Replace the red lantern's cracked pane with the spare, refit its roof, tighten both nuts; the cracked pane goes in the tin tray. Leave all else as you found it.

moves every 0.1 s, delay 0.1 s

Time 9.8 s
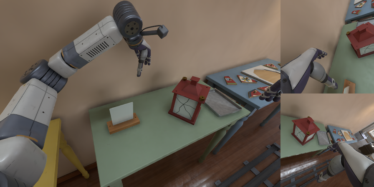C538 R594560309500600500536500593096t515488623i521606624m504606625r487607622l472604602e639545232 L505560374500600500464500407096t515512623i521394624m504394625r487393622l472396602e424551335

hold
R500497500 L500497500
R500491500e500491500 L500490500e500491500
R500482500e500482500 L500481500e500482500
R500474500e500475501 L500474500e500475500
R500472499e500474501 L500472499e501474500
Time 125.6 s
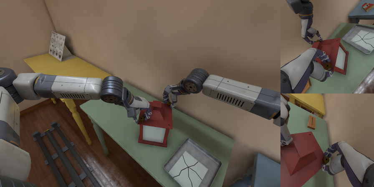C538 R539607366501600499457501590030t515524624i524569626m506569625r490540565l479538558e606553284 L503607341499600500418499442028t515475624i524432625m507432625r490459562l478461557e400551322

R500500500500456500500 L501499501500456500500r500500502
R500500500500454500500 L501500501500454500500r500500502
R500500500501452500500 L500500500500452500500
R500500500500453501500 L500501500500453501500r500500502
R500501500500454500500 L500501500500454501500e551497518
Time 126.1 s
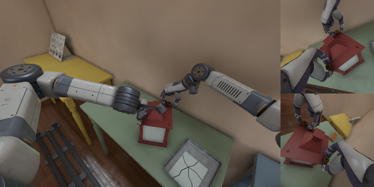C538 R539607366500600500407500535030t515524624i524569626m506569625r490540566l478539559e598562288 L503607341501600500482500402029t515475624i524432625m507431625r490459565l479461559e415552331

R499500500500460500500 L500500500500461501500e543487513
R499499500501476500500 L500500500500477501500
L500500499500491501500
hold
hold
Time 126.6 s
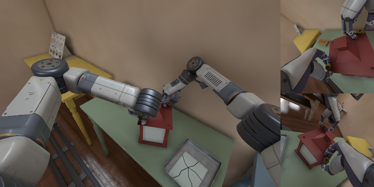C538 R539608366499600500401499484030t515524624i524569626m506569625r490540566l478539559e581562295 L503608341500600500533500406029t515475624i524432625m507431625r490459566l479461559e431550337

hold
hold
hold
L499501501
hold
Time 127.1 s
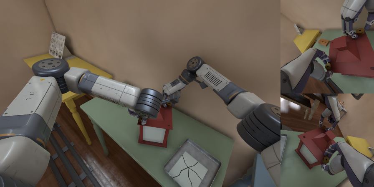C538 R539608366500600500401500484030t515524624i524569626m506569625r490540566l478539559e581562296 L503608341500600500533500406029t515475624i524432625m507431625r490459566l479461559e432550337

hold
L500500500
hold
Rt500504500i500496500m501497500 Lt500497500i500502500m500503500
Rt500505500i500494500m501495500 L501500499t500495500i500504500m500504500
R500500501500501500500t500505500 L501499499500501500500e500491500
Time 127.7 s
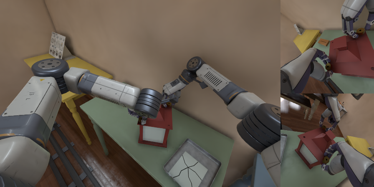C538 R539608366500600500401500484027t515526624i524567626m506568625r490540566l478539559e581562296 L503608341500600500533500406026t515474624i524432625m507433625r490459566l479461559e431550337

Rt500504500i500496500m500496500 Lt500496500i500504500m500504500e500490500
R500500500500502500500t501509498i499495499m499496499r500500499 L500499500500502500500t501493498m500502499r500500499e499489499
R500500500500509500500t503524491i498488496m499489495r500500497l501501498 L500500500500509500500t502478492i499509497m499509496r500500497l500499498e493491497
R500500500500519500500t503531487i498485494m499486493 L500500500500518500500t504465484i498515494m499515492l500500497
R500500501500533500500t503526489i498487495m499488494r500500497l501501497 L500500500500532500500t504464483i497516493m499517492r500500497l501500497
